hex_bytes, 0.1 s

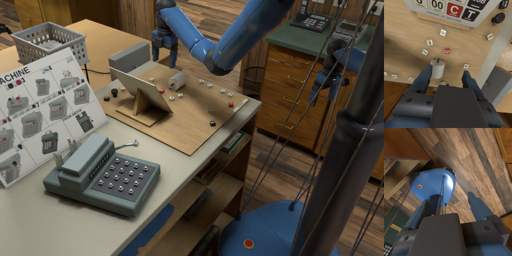R 551 761 1170, 0 100 0, 88 0 47, 94. L -97 648 1257, -5 100 2, -83 -6 55, 74. Base. Camera 1636, 2 62 79, 100 -3 0

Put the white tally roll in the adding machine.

80080080080080080000073C7928B28457FD820359800800800
